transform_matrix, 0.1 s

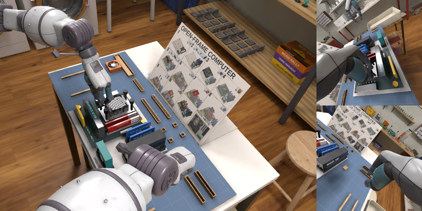R 750 -429 182, 0 0 -100, 95 32 0, 8, tips 21 38 153, 23 79 155, 8 55 93. L 666 11 104, 1 1 -100, -36 93 0, 11, tips 21 -42 153, 34 -75 155, 9 -74 154. Camera 501 -738 926, 33 58 -75, 91 -41 8
right matrix: -0.316 0.949 0.004 0.750 0.949 0.316 0.005 -0.429 0.003 0.005 -1.000 0.182; gripper: 0.008; thumb: 0.021 0.038 0.153; index: 0.023 0.079 0.155; middle: 0.008 0.055 0.093
left matrix: -0.933 -0.359 0.009 0.666 -0.359 0.933 0.005 0.011 -0.010 0.002 -1.000 0.104; gripper: 0.011; thumb: 0.021 -0.042 0.153; index: 0.034 -0.075 0.155; middle: 0.009 -0.074 0.154

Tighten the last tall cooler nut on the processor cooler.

right matrix: -0.316 0.949 0.004 0.750 0.949 0.316 0.004 -0.428 0.003 0.005 -1.000 0.182
left matrix: -0.933 -0.359 0.009 0.666 -0.359 0.933 0.005 0.011 -0.010 0.001 -1.000 0.104; gripper: 0.010; thumb: 0.021 -0.041 0.153; index: 0.034 -0.077 0.155; middle: 0.009 -0.070 0.154
